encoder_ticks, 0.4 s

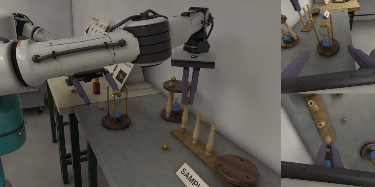R joints 101 23 -97 53 100 -94 -22, 607 -213 137, 0 0 -100, -79 61 0, 13. L joints 87 59 -108 109 -36 33 -77, 439 64 74, 7 -86 -50, -100 -8 0, 128. Torso joints 372. Base. Camera 65 -721 453, 53 76 -38, 83 -56 4
3199,2312,944,2656,3183,979,1794,13,3040,2716,824,3284,1641,2420,1176,128,372,0,0,2048

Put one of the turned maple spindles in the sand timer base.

3285,2332,968,2826,3238,920,1952,0,3039,2716,824,3284,1641,2419,1175,128,373,0,0,2048
